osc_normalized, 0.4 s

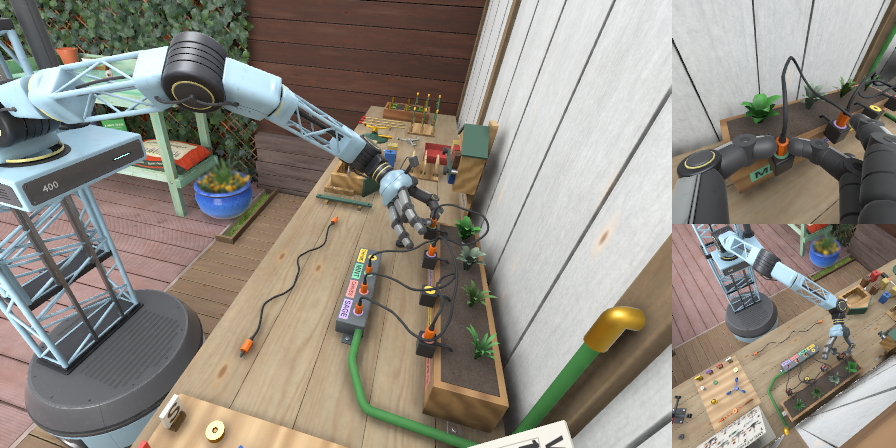R 1066 245 132, 83 -43 -37, -45 -89 2, 12, tips 0 -21 158, 30 94 176, 0 14 161, -30 94 177. Camera 1020 -504 586, -23 79 -56, 95 31 5

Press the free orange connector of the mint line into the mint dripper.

[0.000, 0.000, 0.000, 0.000, 0.000, 0.000, 0.61, 0.000, -0.050, 0.003, 0.000, 0.126, -0.070, 0.000, 0.062, 0.001, 0.000, 0.144, -0.085]
